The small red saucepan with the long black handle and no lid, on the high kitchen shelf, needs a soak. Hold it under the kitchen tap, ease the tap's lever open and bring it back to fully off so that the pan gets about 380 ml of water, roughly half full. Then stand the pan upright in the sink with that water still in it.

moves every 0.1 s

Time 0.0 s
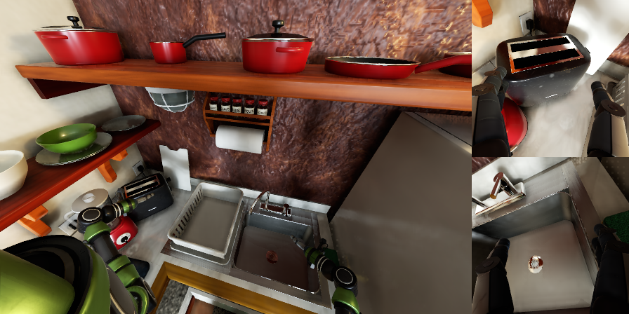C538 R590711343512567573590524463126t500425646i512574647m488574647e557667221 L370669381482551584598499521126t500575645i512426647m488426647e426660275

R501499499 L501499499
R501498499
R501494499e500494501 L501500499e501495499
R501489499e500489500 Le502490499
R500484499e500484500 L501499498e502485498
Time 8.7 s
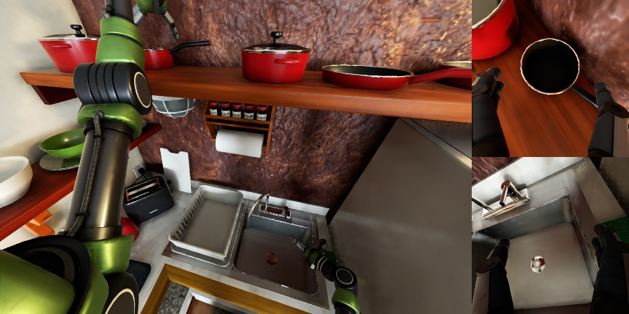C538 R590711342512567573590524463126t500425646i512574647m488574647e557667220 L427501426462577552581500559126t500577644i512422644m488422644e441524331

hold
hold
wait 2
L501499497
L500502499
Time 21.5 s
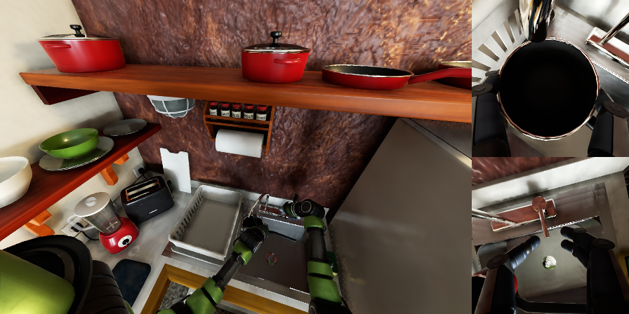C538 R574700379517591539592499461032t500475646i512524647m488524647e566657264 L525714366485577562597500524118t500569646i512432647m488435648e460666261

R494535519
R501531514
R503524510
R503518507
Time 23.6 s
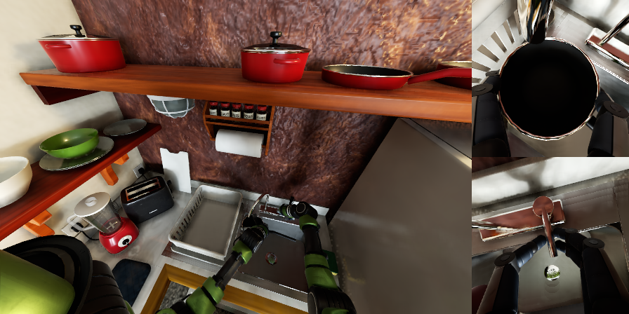C538 R574713385516591539592500461009t500486646i512512647m488512647e567654271 L525714366485577562597500524118t500569646i512433647m488435648e460666262

Rt500505500i500496500m500494500
Rt500501499i500497499m500498499
Rt500512494i500489495m500491495
Rt500522488i500481491m500483491
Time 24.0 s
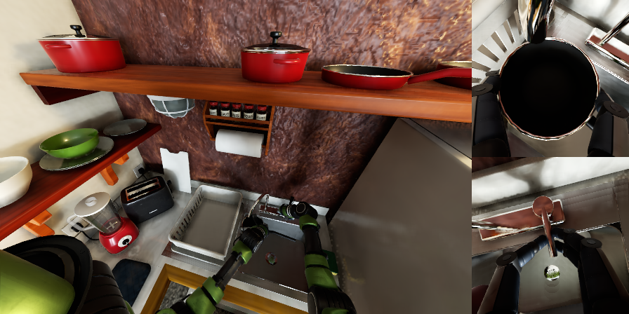C538 R574713385516591539592500461005t500487646i512510647m488509647e567654271 L525714366485577562597500524118t500569646i512433647m488435648e460666262

Rt500529482i500475486m500477487
Rt500528483m500479489
Rt500523488i500479490m500484492
Rt500519491i500482492m500487494
L500498498
Rt500520490
hold
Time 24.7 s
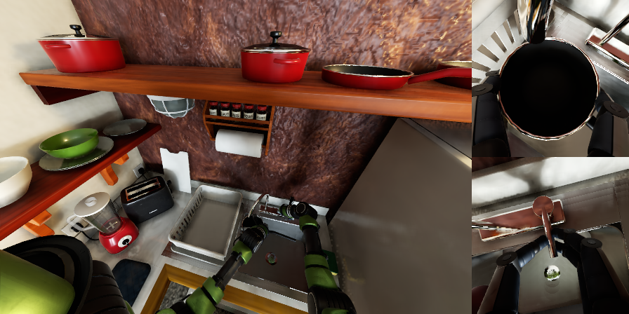C538 R574713385516590539592500461002t500489645i512510647m488507646e567654271 L525714366485577562597500524118t500569646i512433647m488435648e460666261

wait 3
R499496498
R499495498
hold
Rt500522488i500479490m500484492
Rt500525486i500477488m500482490
Rt500527484i500475487m500480489
hold
R500495498500499500500
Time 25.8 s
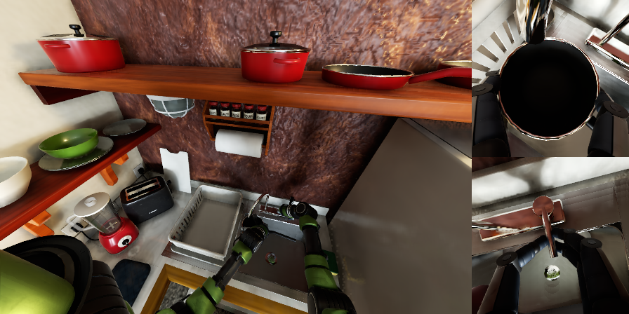C538 R574713385516591539592500461002t500489644i512510647m488507646e566654270 L525714366485577562597500524118t500569646i512433647m488435648e460666261

R502495498500497500500
R505495497501493500500 Lt500472505i500535505
R510495496502489499500
R514495496503486499500
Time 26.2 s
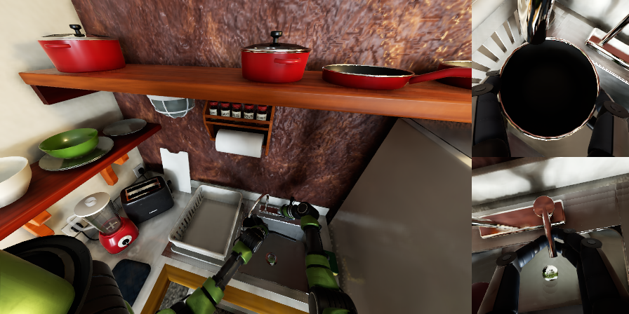C538 R575713384514590541594500467002t500489645i512510647m488506646e568654270 L525714366485577562597500524118t500570646i512433647m488436648e460666261

R518495497504483499500
R520495499505482499500
R521495501505481499500
R521495502505482499500
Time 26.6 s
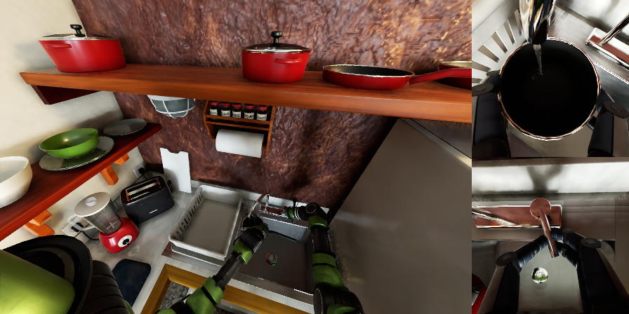C538 R579713384508589546599500483002t500489645i512509647m488506646e572652272 L525714366485577562597500524118t500570646i512433647m488436648e461666261

R520495504504483500500
R518495505504485500500 L500498499
R516495506503488500500
R513494505503492499500
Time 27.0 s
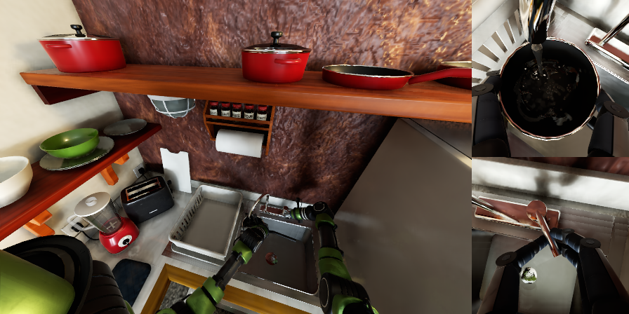C538 R583713386498587550600501503001t500489644i512508646m488507646e577648278 L525714366485577562597500524118t500570646i512433647m488436648e461666262

R509494504502496499500
R507494503
hold
hold
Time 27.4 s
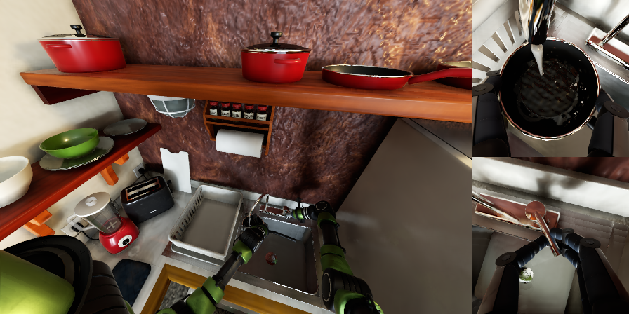C538 R585713386494586551600501510001t500489644i512508646m488507646e578646279 L525714366485577562597500524118t500570646i512433647m488436648e461666262

hold
hold
hold
hold
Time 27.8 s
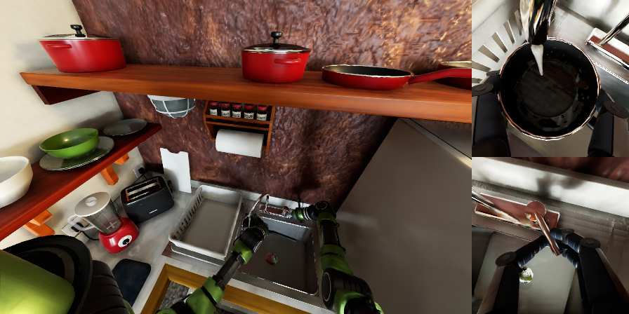C538 R585713386494586551599501510001t500489644i512508646m488507646e578646280 L525714366485577562597500524118t500570646i512433647m488436648e461666262

hold
hold
hold
hold
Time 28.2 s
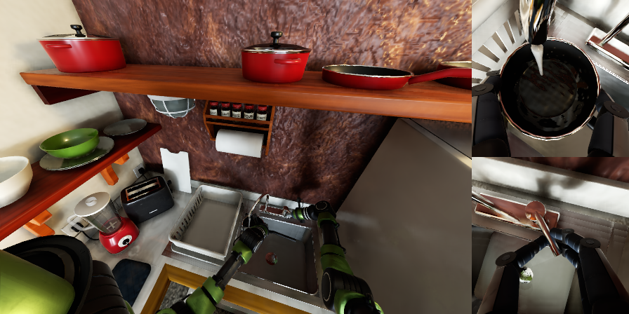C538 R585713386494586551599501510001t500489644i512508646m488507646e578646280 L525714366485577562597500524118t500570646i512433647m488436648e461666262

Lm500522504
hold
hold
hold
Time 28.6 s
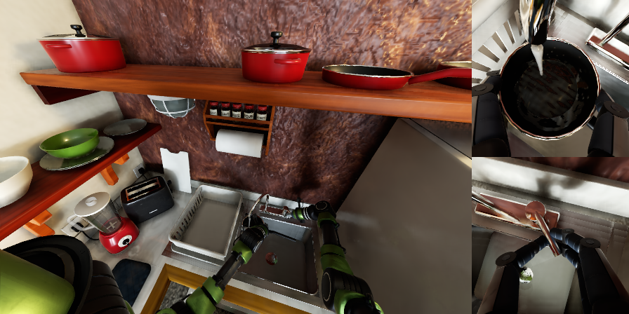C538 R585713386494586551599501510001t500489644i512508646m488507646e578646280 L525714366485577562597500524118t500570646i512433647m488436648e461666262

hold
hold
hold
hold
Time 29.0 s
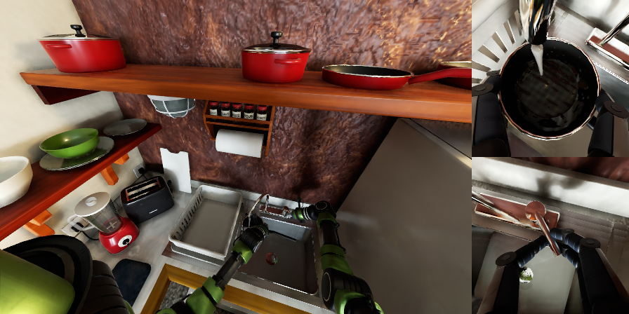C538 R585713386494586551599501510001t500489644i512508646m488507646e578646280 L525714366485577562597500524118t500570646i512433647m488436648e461666262

hold
hold
hold
hold
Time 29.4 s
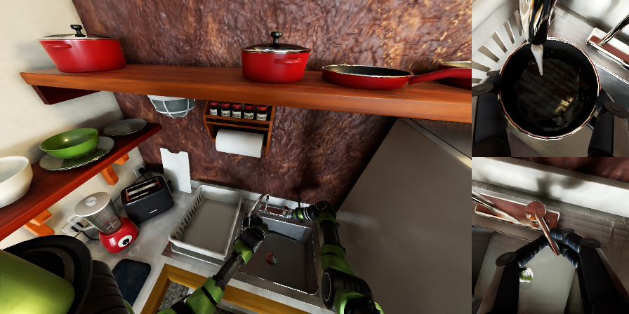C538 R585713386494586551599501510001t500489644i512508646m488507646e578646280 L525714366485577562597500524118t500570646i512433647m488436648e461666262

hold
hold
hold
hold
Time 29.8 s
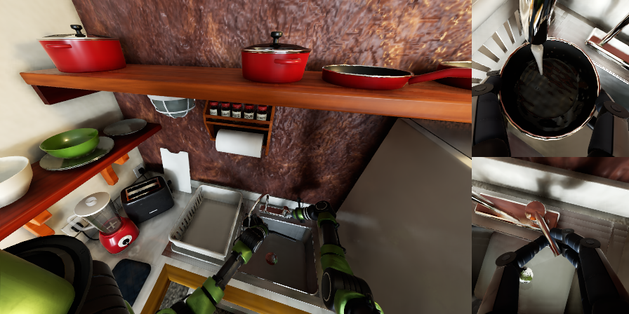C538 R585713386494586551599501510001t500489644i512508646m488507646e578646280 L525714366485577562597500524118t500570646i512433647m488436648e461666262

hold
hold
hold
hold
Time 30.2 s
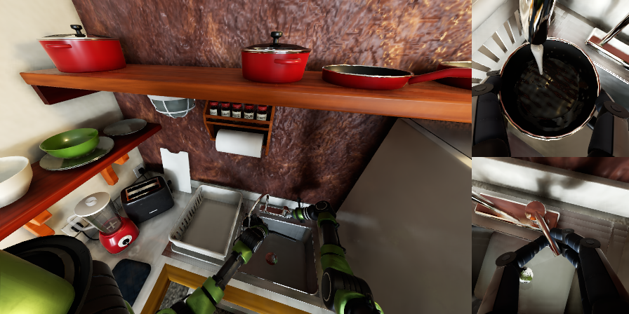C538 R585713386494586551599501510001t500489644i512508646m488507646e578646280 L525714366485577562597500524118t500570646i512433647m488436648e461666262

hold
hold
hold
hold
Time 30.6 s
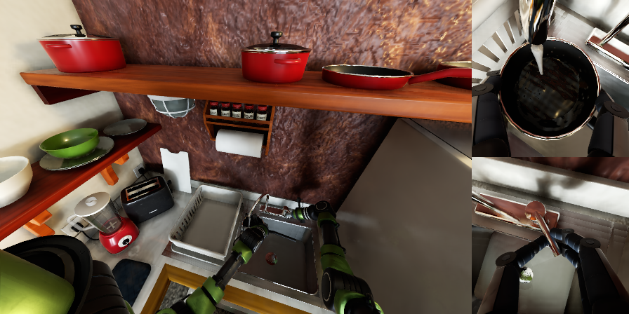C538 R585713386494586551599501510001t500489644i512508646m488507646e578646280 L525714366485577562597500524118t500570646i512433647m488436648e461666262

hold
hold
hold
hold
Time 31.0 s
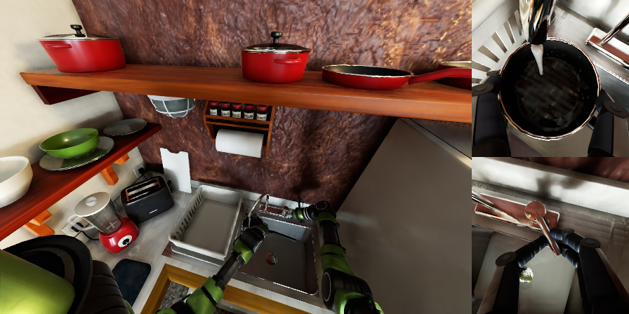C538 R585713386494586551599501510001t500489644i512508646m488507646e578646280 L525714366485577562597500524118t500570646i512433647m488436648e461666262

Rt500526485m500479488
hold
hold
hold
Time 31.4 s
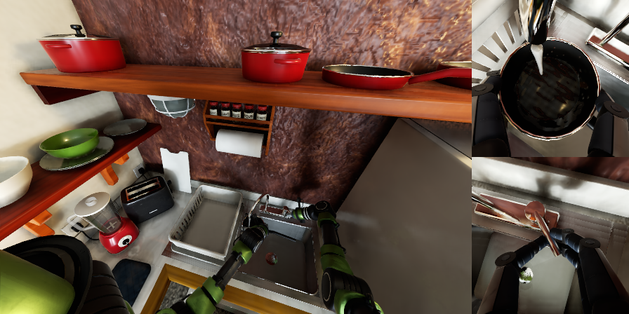C538 R585713386494586551599501510001t500488644i512507646m488507646e578646279 L525714366485577562597500524118t500570646i512433647m488436648e461666262

hold
hold
hold
hold
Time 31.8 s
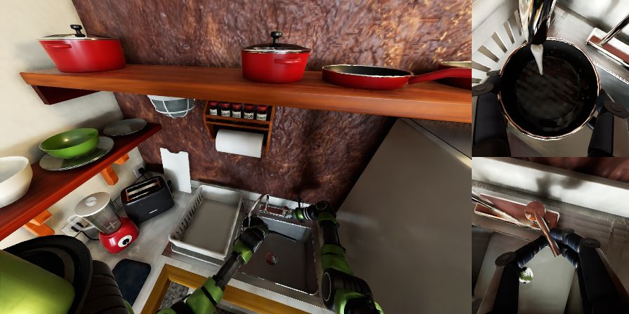C538 R585713386494586551599501510001t500488644i512507646m488507646e578646279 L525714366485577562597500524118t500570646i512433647m488436648e461666262

hold
hold
hold
hold
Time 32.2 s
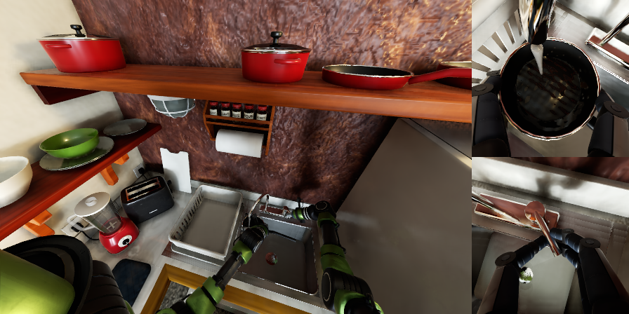C538 R585713386494586551599501510001t500488644i512507646m488507646e578646279 L525714366485577562597500524118t500570646i512433647m488436648e461666262

hold
hold
hold
Lm500521503
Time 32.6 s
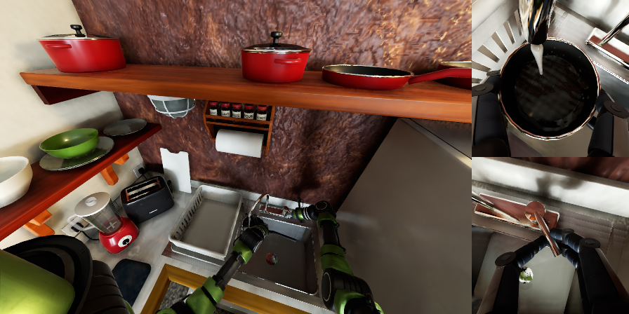C538 R585713386494586551599501510001t500488644i512507646m488507646e578646279 L525714366485577562597500524118t500570646i512433647m488436648e461666262

hold
hold
hold
hold
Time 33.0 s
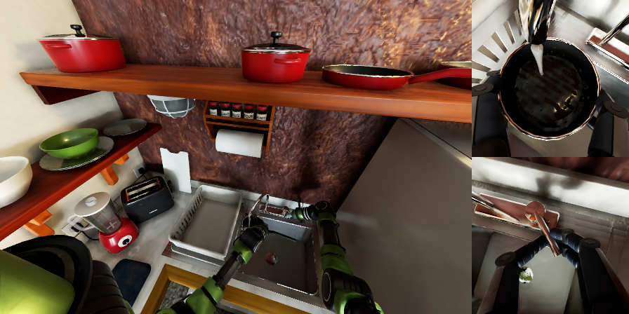C538 R585713386494586551599501510001t500488644i512507646m488507646e578646279 L525714366485577562597500524118t500570646i512434647m488436648e461666262

hold
hold
hold
hold
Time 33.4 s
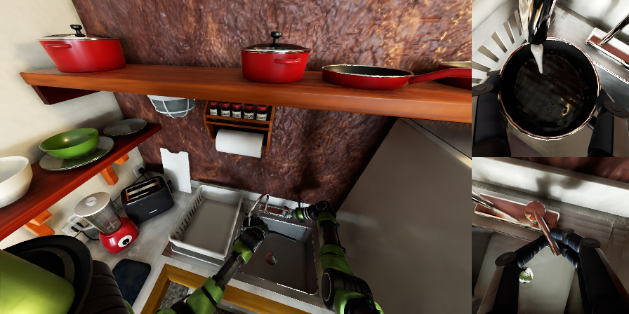C538 R585713386494586551599501510001t500488644i512507646m488507646e578646279 L525714366485577562597500524118t500570646i512434647m488436648e461666262

hold
hold
hold
hold
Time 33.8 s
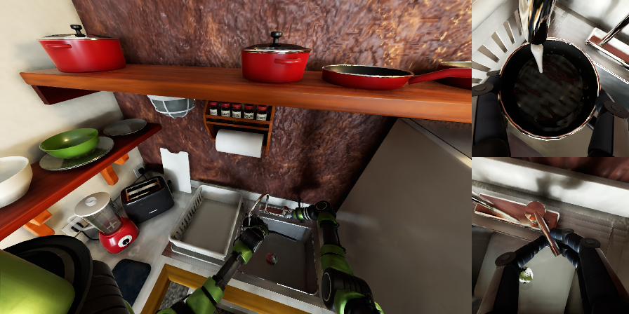C538 R585713386494586551599501510001t500488644i512507646m488507646e578646279 L525714366485577562597500524118t500570646i512434647m488436648e461666262

hold
Rt500526486i500478487
hold
hold
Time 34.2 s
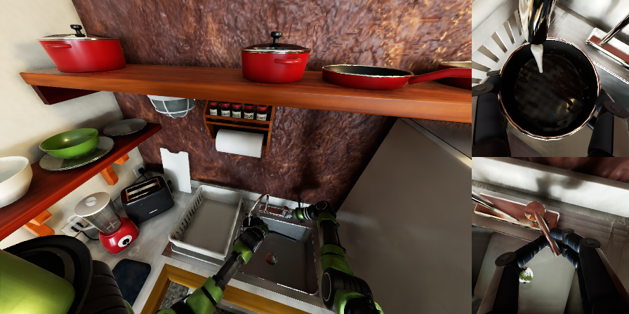C538 R585713386494586551599501510001t500488644i512507646m488507646e578646279 L525714366485577562597500524118t500570646i512434647m488436648e461666262

hold
hold
hold
hold
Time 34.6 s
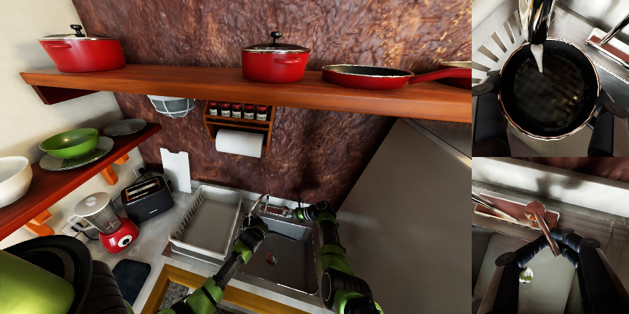C538 R585713386494586551599501510001t500488644i512507646m488507646e578646279 L525714366485577562597500524118t500570646i512434647m488436648e461666262

hold
hold
hold
hold
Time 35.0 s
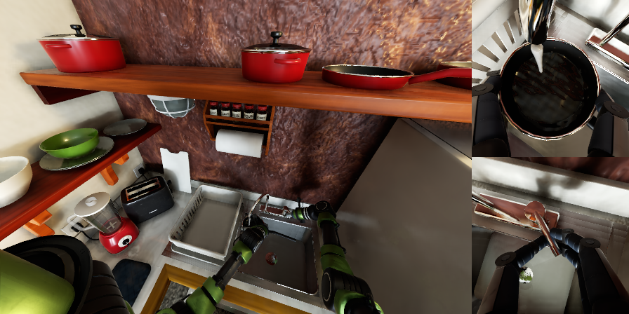C538 R585713386494586551599501510001t500488644i512507646m488507646e578646279 L525714366485577562597500524118t500570646i512434647m488436648e461666262

hold
hold
hold
hold
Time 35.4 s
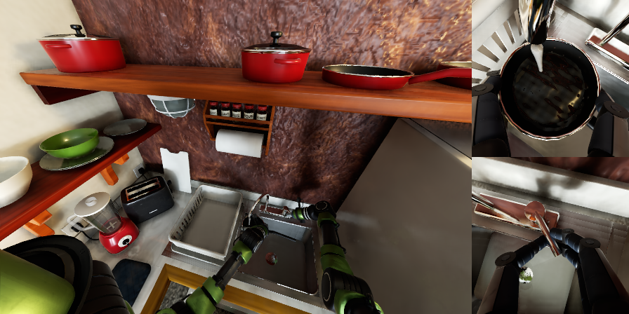C538 R585713386494586551599501510001t500488644i512507646m488507646e578646279 L525714366485577562597500524118t500570646i512434647m488436648e461666262

hold
R503494501500504499500
R501494500500506499500
R497494498499511499500
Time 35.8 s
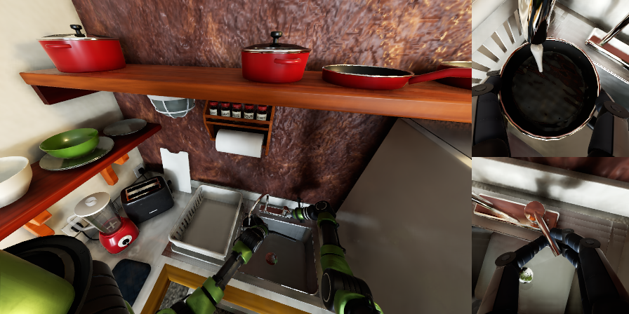C538 R585713386495586550600500508001t500489644i512507646m488507646e578646279 L525714366485577562597500524118t500570646i512434647m488436648e461666261

R492494496498515500500
R487494495497519500500
R483494494496521500500t500525488i500477487m500477487
R480494495496522500500 L499497497
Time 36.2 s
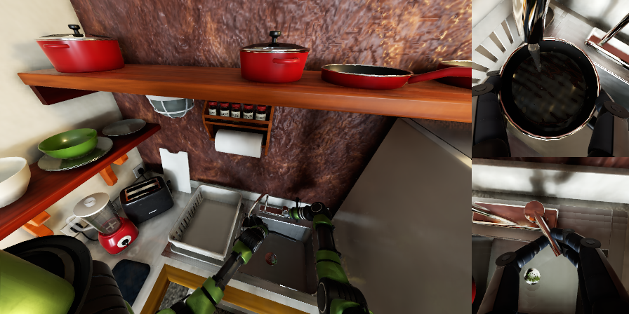C538 R581713385504588548600501491002t500489644i512508646m488508646e573651273 L525714366485577562597500524118t500570646i512434647m488436648e460666261

R478494497496522500500
R478494499496522501500i500475485m500476486 Lt500470505i500535504m500520503
R479494501496521501500
R480494502497519501500
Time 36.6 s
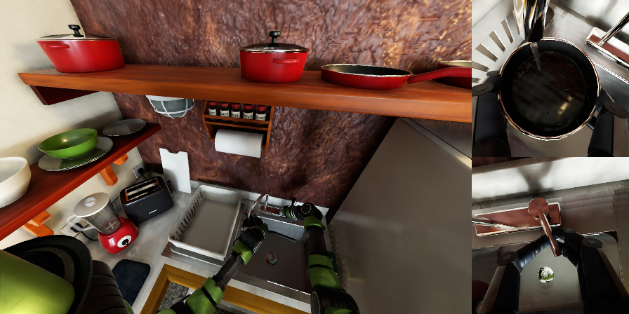C538 R577713384512590542596501471001t500491644i512510647m488508647e567654270 L525714366485577562597500524118t500570646i512434647m488436648e460666261

R481494503498517500500
R483494504499514500500t500522488i500472484
R485494504500511500500
R488494503500507500500
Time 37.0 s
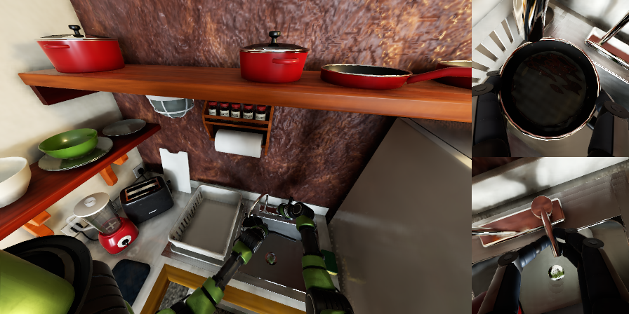C538 R572713385520590537588500452001t500492644i512512647m488508647e564654270 L524714366485577562597500524118t500570646i512434647m488436648e460666261

R489494503500505500500t500524485i500474488m500478488
hold
hold
R490494502
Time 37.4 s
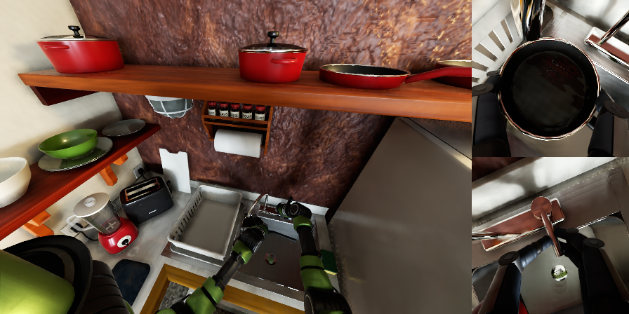C538 R571713386522590537585500448001t500494643i512514647m488510647e562654270 L524714366485577562597500524118t500570646i512434647m488436648e459666262

hold
R491494501 L498497498
R492494501
R493494500499498500500t500511494i500484494m500486494 L500498498500501499500
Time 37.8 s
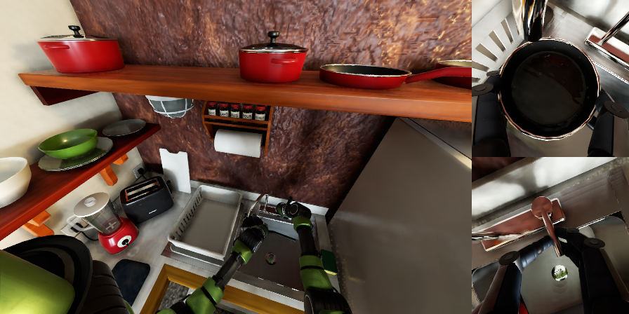C538 R571713386522590537585500447001t500495642i512515648m488511647e562654270 L524714366485577562597500524118t500570646i512434647m488436648e459666261

R495494500499495500500t500499500i500499500m500499500 L503499498500504499500
R497494498499493500500t500498500i500501500m500501500 L508502497500507499500
R500495497500491500500t500496501i500501500m500500499 L513506496500511499500
R503497496500491500500t500495501i500500499m500498498 L519514496500514499500
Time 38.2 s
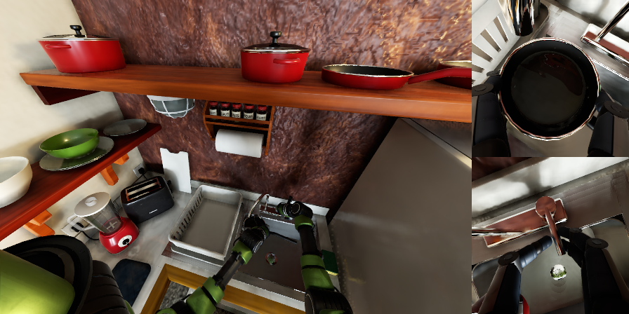C538 R572712386520590538588500452009t500493642i512520649m488519650e564654270 L527716366489577563598500518118t500570646i512434647m488436648e460666262

R505498496500491500500t500491501i500503498m500503497 L522523495500517500500
R505495494t500483502i500511497m500510496 L523532495500516500500
R502487491499496500500t500484502i500508499m500511497 L519540495499513500500
R499476485m500507499 L513546495499509499500
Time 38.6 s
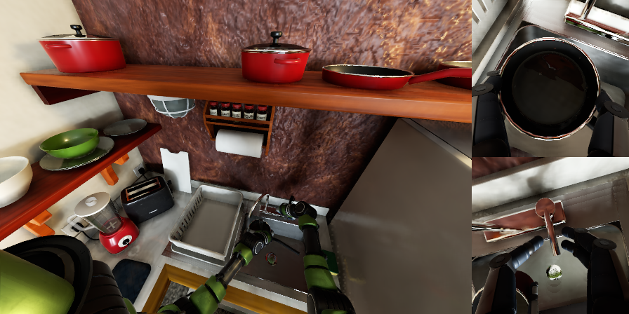C538 R574711385517590539591500459027t500481644i512525647m488524646e566654270 L534724365498577564600500502118t500570646i512434647m488436648e463665264

R497464478t500494501i500501500m500501501 L506548497
R500456469500501500500i500499500 L500549497
R508454459 L499548498500501499500
R519456451501502499500m500499500 L498545498
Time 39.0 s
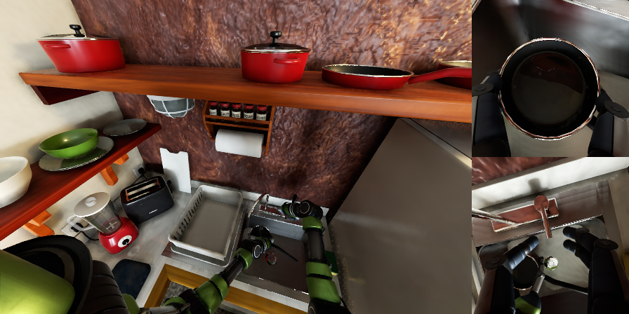C538 R574698377517590539591500459038t500472646i512527647m488528647e565658262 L537742365503577563600499496118t500570646i512434647m488436648e467664269

R528462446501503499500 L499540498
R534466444501503499500 L499533498
R536469444501504499500 L499525498
R536469444501503499500 L499517499
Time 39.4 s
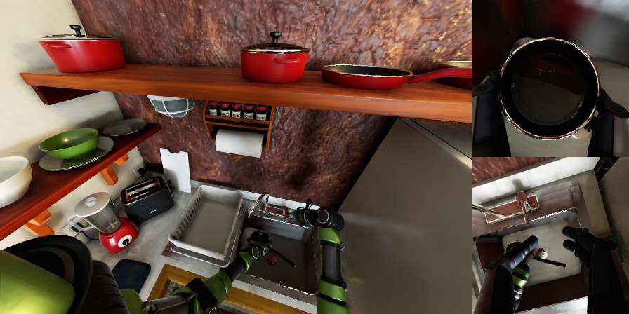C538 R584687360519589540590500457038t500472646i512527647m488527647e566663250 L537755365503577563600499496118t500570646i512434647m488436648e472661276

R536469444501503499500 L499512499
R534470446501503499500 L499507499
R532473450501503499500 L499503499
R526477458
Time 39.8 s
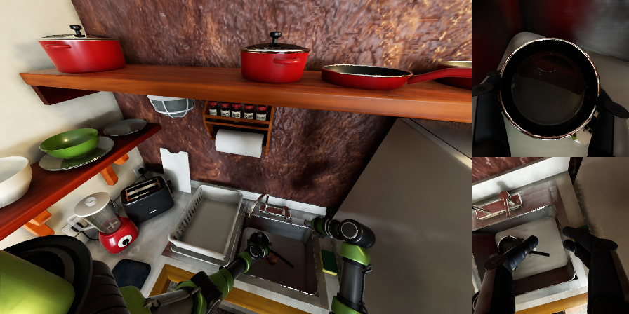C538 R595677343521589541589501454038t500472646i512527647m488527647e566665241 L537759365503577563600499496118t500570646i512434647m488436648e475660279

R520483468500502499500
R513489479
R506494488
Lm500519503
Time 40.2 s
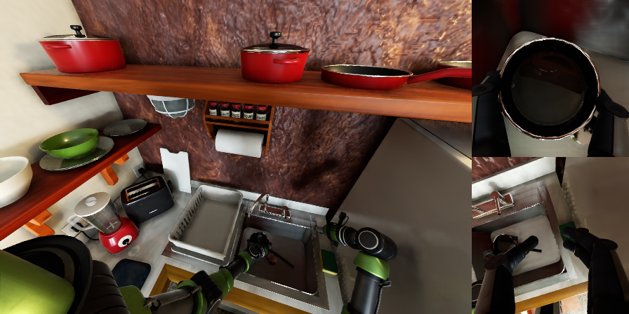C538 R601673335522588541588500452038t500472646i512527647m488527647e566666238 L536759365503577563600499496118t500570646i512434647m488436648e475660280

hold
hold
hold
hold
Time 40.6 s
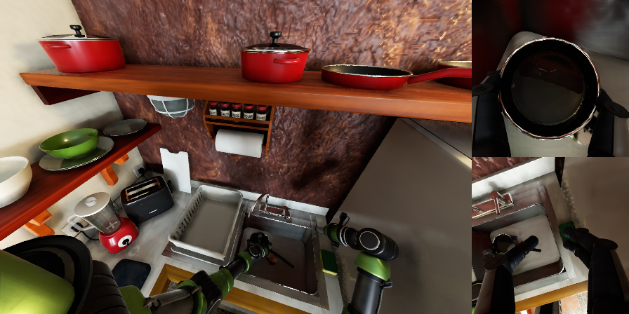C538 R601673335522588541588500452038t500472646i512527647m488527647e567666238 L537759365503577563600499496118t500570646i512434647m488436648e475660279

R499500499
hold
hold
hold
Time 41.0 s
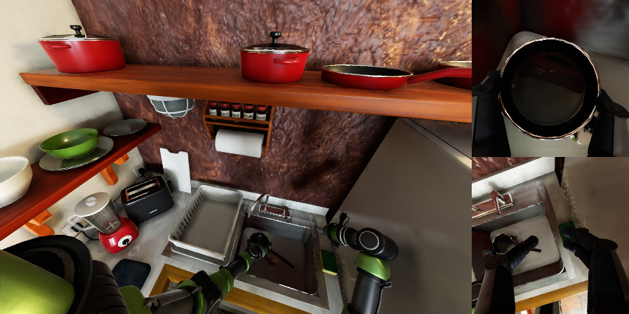C538 R601673335522588541588500452038t500472646i512527647m488527647e566666238 L537759365503577563600499496118t500570646i512434647m488436648e475660279

hold
L499499498
L499501498
L499502499
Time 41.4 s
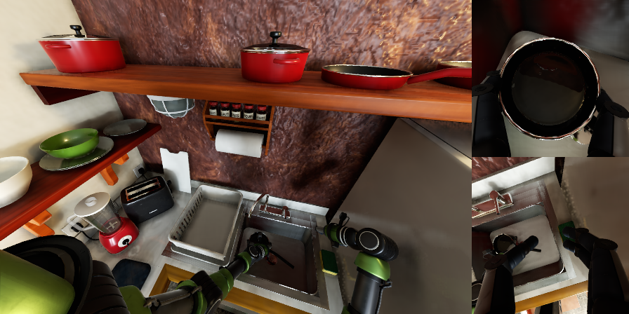C538 R601673335522588541588500452038t500472646i512527647m488527647e566666238 L536759365503577563600499496118t500570646i512434647m488436648e475660279

L500503499
L499497498
L498497498
hold
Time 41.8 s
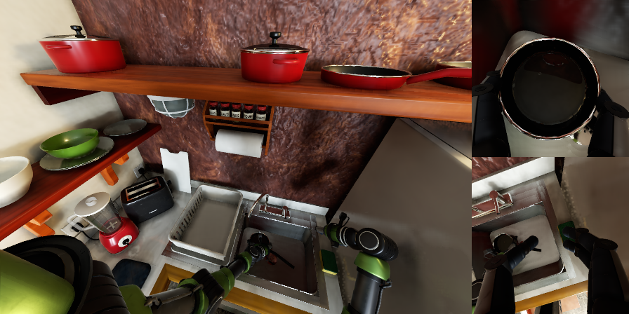C538 R601673335522588541588500452038t500472646i512527647m488527647e566666238 L537759365502577563600500496118t500570646i512434647m488436648e476659281

hold
hold
hold
L499498499t500474505i500530505m500516503
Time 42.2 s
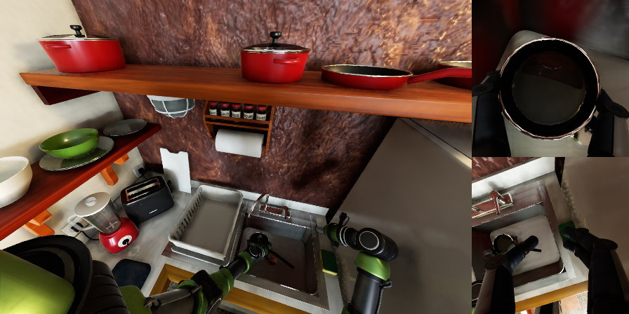C538 R601673335522588541588500452038t500472646i512527647m488527647e567666238 L536759365503577563600500496118t500570646i512434647m488436648e475659280

Lt500490503i500512503m500506502
L500498500t500501500i500500501m500499500
L500498500500500500500t500501500i500499500m500498500
Lt500501501i500498501m500497501
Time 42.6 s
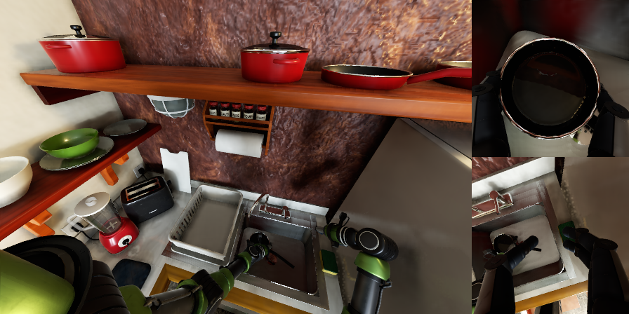C538 R601673335522588541588500452038t500472646i512527647m488527647e566666238 L537759365503577563600500496123t500573645i512431647m488434648e475659280

L499499499t500502501i500498501m500497501
Lt500509497i500490497m500488496
Lt500511494i500488494m500485493
Lt500509494i500489493m500487493
